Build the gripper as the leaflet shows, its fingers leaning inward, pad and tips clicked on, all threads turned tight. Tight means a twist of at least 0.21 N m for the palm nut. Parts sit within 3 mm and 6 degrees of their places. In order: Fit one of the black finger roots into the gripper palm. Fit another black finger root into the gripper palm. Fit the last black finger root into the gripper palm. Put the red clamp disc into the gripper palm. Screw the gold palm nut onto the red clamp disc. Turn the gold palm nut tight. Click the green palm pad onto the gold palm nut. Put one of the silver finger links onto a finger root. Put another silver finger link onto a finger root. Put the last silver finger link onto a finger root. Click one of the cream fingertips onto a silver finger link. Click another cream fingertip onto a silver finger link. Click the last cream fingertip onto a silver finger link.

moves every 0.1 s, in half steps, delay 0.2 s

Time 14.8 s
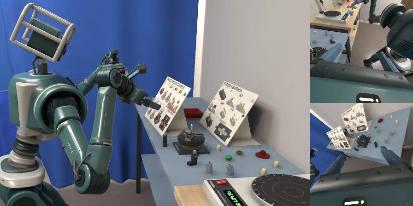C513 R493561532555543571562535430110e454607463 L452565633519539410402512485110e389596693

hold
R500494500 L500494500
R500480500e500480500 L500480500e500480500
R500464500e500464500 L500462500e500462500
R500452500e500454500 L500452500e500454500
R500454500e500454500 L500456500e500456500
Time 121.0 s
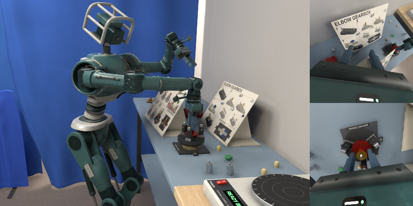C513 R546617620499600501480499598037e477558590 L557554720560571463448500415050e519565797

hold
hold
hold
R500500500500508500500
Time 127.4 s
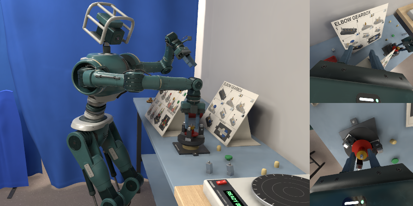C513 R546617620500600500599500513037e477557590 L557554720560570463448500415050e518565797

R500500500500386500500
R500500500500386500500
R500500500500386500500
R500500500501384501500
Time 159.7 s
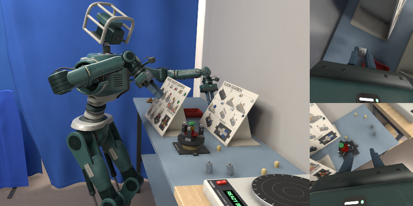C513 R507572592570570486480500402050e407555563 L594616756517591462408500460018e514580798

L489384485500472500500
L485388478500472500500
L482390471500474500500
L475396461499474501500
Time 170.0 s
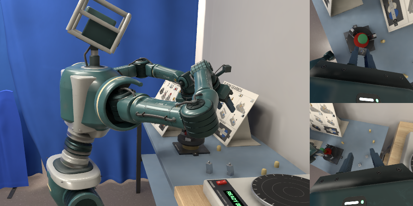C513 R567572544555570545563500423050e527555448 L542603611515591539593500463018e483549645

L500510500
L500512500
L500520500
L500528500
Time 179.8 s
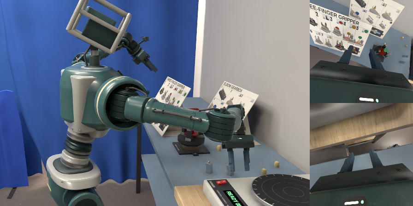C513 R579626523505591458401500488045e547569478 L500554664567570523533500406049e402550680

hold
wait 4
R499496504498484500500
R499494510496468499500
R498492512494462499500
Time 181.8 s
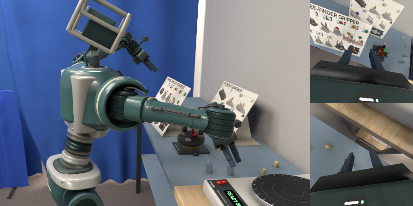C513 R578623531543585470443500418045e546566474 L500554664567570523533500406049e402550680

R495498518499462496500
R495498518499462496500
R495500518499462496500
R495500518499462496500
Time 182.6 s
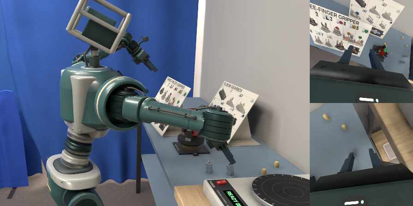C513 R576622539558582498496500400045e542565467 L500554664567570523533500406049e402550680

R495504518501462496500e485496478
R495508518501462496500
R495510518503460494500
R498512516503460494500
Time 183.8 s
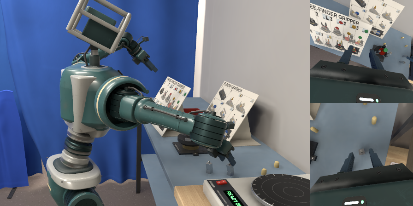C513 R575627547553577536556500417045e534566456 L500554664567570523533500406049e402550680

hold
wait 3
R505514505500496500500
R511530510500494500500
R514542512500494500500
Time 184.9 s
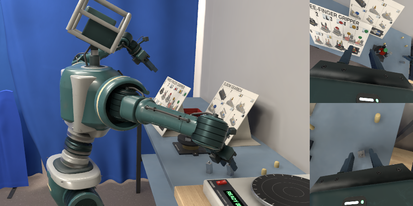C513 R578634549551577538560500420044e536568459 L500554664567570523533500406049e402550680

hold
hold
R500498500500500498469
hold
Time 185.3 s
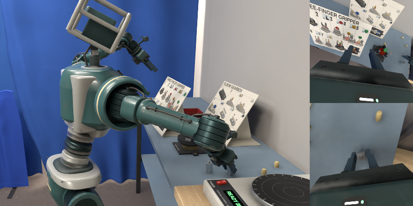C513 R579637550551577538560500420031e537569460 L500554664567570523533500406049e402550680

hold
hold
hold
hold
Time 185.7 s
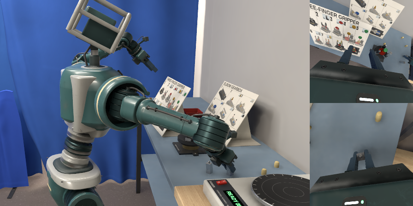C513 R579637550552576538560500420019e537569460 L500554664567570523533500406049e402550680

R500468502500502500500e501480496
R499436506500506500500
R493412519500510500500
R489408535500514502500
R482412552500516500500
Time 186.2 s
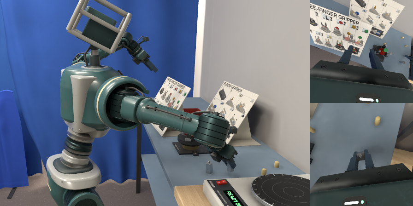C513 R579630551553576538558500419019e537566460 L500554664567570523533500406049e402550680

R476424567500516500500e542472571 Le498500500
R472436579500516500500
R469446584498516500500
R466456590500516500500
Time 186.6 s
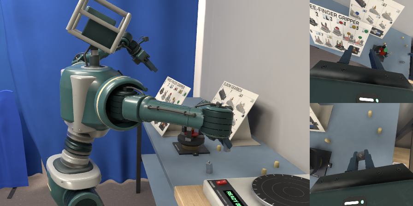C513 R575613560556576532549500413019e543561469 L500554664567570523533500406049e402550680

R466462594500516500500e528476622
R465468596500516498500e517474626
R463472596500516498500
R463476596500514500500
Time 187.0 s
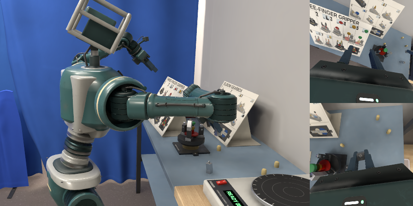C513 R568603579559577525539500408019e551557492 L500554664567570523533500406049e402550680

R463476596500514500500
R463478596500516498500
R463482598502516498500
R463488596502514500500
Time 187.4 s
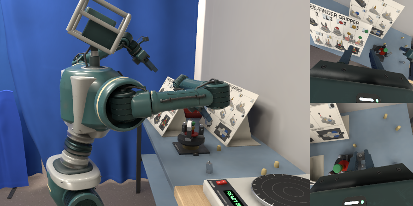C513 R561598599561577518528499404019e550553518 L500554664567570523533500406049e402550680

R465498586500512500500
R475514559500510498500
R487524532
R496520512502502500500
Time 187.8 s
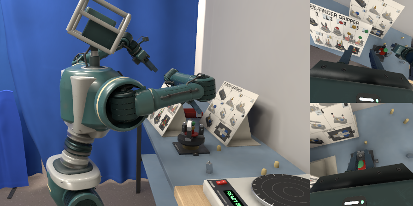C513 R553595618563577511518499402019e542553541 L500554664567570524533500406049e402550680

hold
hold
hold
hold
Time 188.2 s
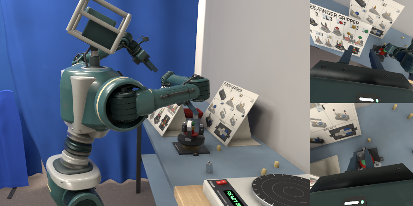C513 R551599622564577510515500401019e539555546 L500554664567570523533500406049e402550680

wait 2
R529504498
R551510496
R545526495
R519536497
R502530500
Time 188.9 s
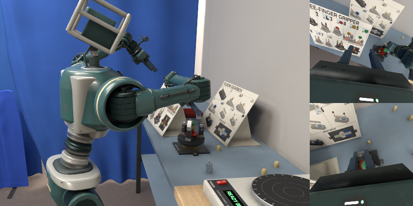C513 R556599622564577509515500401019e541555545 L499554664567570523533500406049e402550680

R500518500
R500512500
R500512500
R498520500
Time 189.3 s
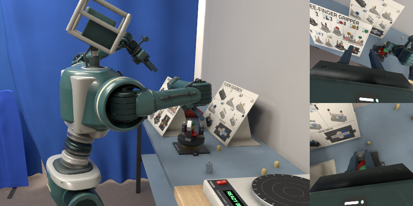C513 R559605622564576510515500401019e541558544 L499554664567570523533500406049e402550680

R498528500
R500522500
hold
hold
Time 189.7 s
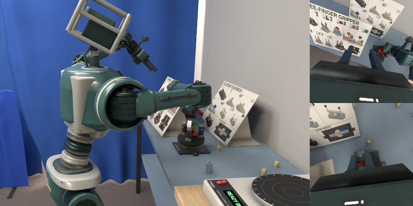C513 R559609622564576510515500401019e541560544 L500554664567570523533500406049e402550680

hold
R500506500500500502510
R500504500
R500500500500500502500
R500492500
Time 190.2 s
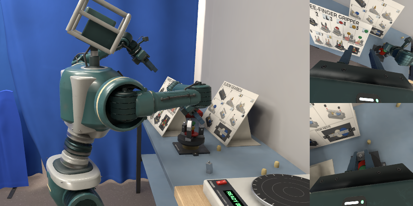C513 R559610622564576510515500401022e541561544 L499554664567570523533500406049e402550680

R500464500
R501436494500496500500
R499422469500490502500
R497426441499482506516e531452426
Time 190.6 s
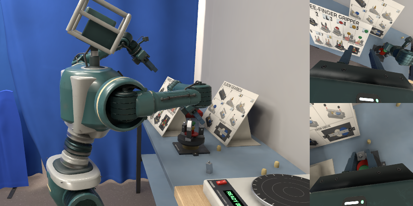C513 R559607622563577510515500401029e541560544 L500554664567570523533500406049e402550680

R497444413497478506500
R495464398497478506500
R494482390497478506500
R495490388497478506500
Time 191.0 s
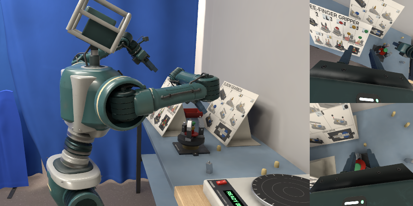C513 R558592611560578516526500403039e547551530 L500554664567570523533500406049e402549680

R493498386497478508500
R493504386497478508500
R495514386495476507500
R494526390495476505500
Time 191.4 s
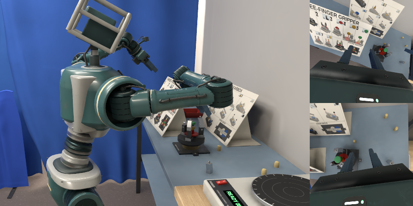C513 R557590588554581525541500409045e551550504 L500554664567570523533500406049e402550680

R494542394497478506500
R494558402497478506500
R496576419495478505500
R495592437495478505500
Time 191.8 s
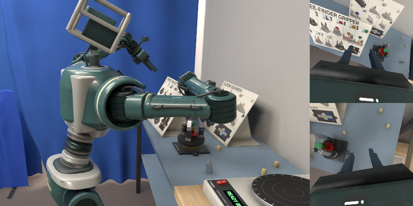C513 R556595565546583531556500417045e546556475 L500554664567570523533500406049e402550680

R496602459495478505500
R498604475495478505500e476522468
R500586490497484504500e490516486
R501562496498490502500e498512498
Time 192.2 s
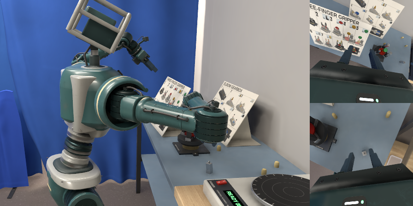C513 R555612551538585535568500427045e535563457 L499554664567570523533500406049e402550680

R500534500
R500512502500498500500
hold
hold
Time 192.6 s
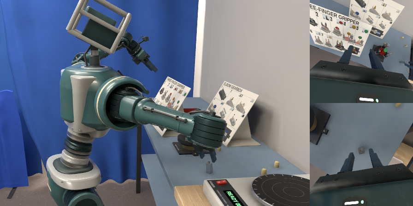C513 R555626550533587537574500433045e534566456 L500554664567570523533500406049e402550680

hold
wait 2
R505516505500492500500
R508534511500486500500
R510544514500488500500
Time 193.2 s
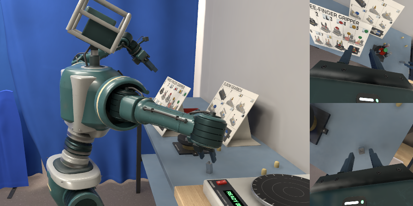C513 R555626550533587537575500433045e534566456 L500554664567570523533500406049e402550680

R510542514500494500486
R507534509
R505522507
R502510502
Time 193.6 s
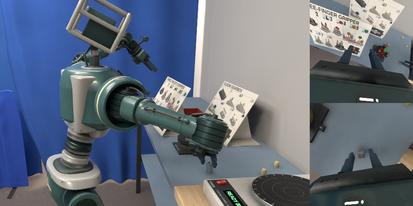C513 R557634553530587540579500439039e536569459 L500554664567570523533500406049e402550680

hold
hold
R500500500500500500469
hold
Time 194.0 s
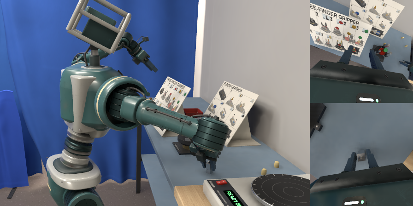C513 R558637554530587540580500439031e537570460 L500554664567570523533500406049e402550680

hold
hold
hold
hold
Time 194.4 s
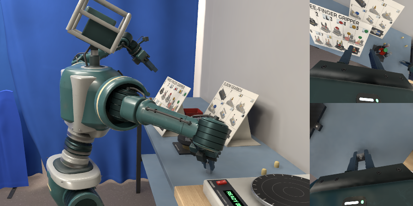C513 R558637554530587540580500439019e537570460 L500554664567570523533500406049e402550680

R500466502500494500500
R499432504500484500500
R499408508500474500500
R496402512500466502500
R493398519500464502500e502464498
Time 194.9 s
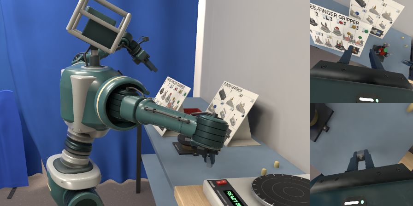C513 R557628554528587542584500445019e536568458 L500554664567570523533500406049e402550680

R492400527500462500500e508466511 Le496498499
R490404539500462500500e518468525
R489410549500462500500
R487420563500462500500
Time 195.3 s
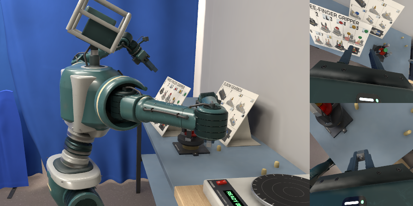C513 R556607558515587547595500469019e536560458 L499554664567570523533500406049e402549680

R485432575500462500500
R481448586500464500500
R480462594502464500500
R479478598502464500500
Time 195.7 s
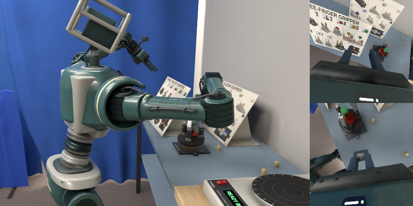C513 R553591572502587549600500496019e543555469 L500554664567570523533500406049e402549680

R479490600502462500500e527492605
R477500600500462500500e520496608
R477504600500464500500e512500607
R479510600502464500500e504504608
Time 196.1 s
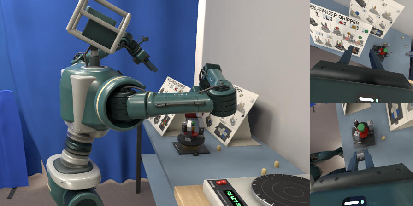C513 R548587593488587548597500524019e550553490 L500554664567570524533500406049e402549680

R479516598502464500500e497514613
R480530592500464498500e490520608
R482540580500466498500
R488546551502474500500
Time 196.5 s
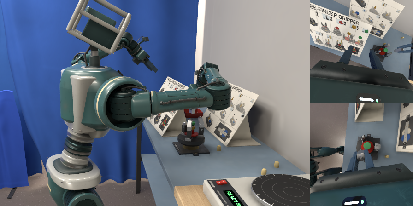C513 R544590613475587543587501548019e551554513 L500554664567570523533500406049e402549680

R494544523502486500500
R501528504500494498500
R500512500
R500500500500500500500
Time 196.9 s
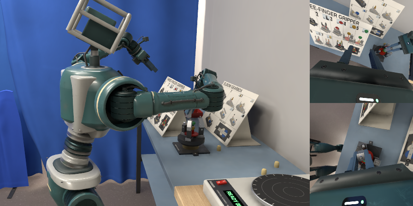C513 R541599623469587539579500562019e549559527 L500554664567570523533500406049e402549680

R500500500
hold
hold
hold
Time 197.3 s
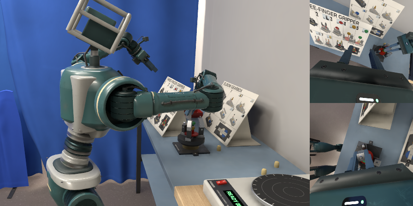C513 R541599623469587539578500562019e548560527 L500554664567570523533500406049e402549680

hold
R491502523
R481506544
R482520540
R491532519
R499528504502500500500
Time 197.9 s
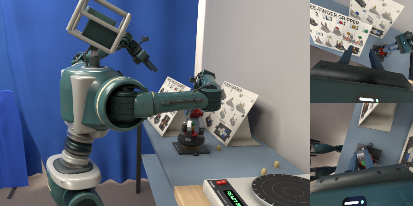C513 R540600627469587539578500562019e547560532 L500554664567570523533500406049e402549680

R500518500
R500510500
R500512500
R500522500
